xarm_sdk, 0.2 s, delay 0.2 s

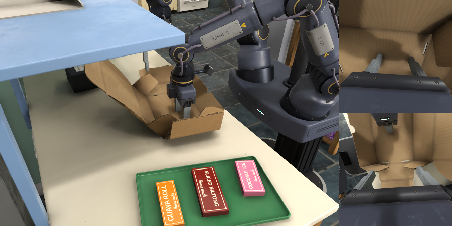R 495 -113 115, 3 20 -98, 99 -12 0, 109. L 507 58 15, 0 0 -100, 12 99 0, 70. Base. Camera 830 719 542, -32 -75 -58, -92 40 -1
right.set_servo_cartesian([495.2, -113.2, 114.8, 179.9, -11.7, 83.3])
right.set_gripper_position(846)
left.set_servo_cartesian([506.8, 58.0, 14.8, 180.0, 0.2, 172.9])
left.set_gripper_position(540)
base.move(0.0, 0.0, 0.0)

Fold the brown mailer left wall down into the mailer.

right.set_servo_cartesian([495.9, -110.7, 94.4, 179.9, -11.7, 83.3])
left.set_servo_cartesian([506.2, 58.5, 7.3, 179.9, 0.1, 172.9])
left.set_gripper_position(542)
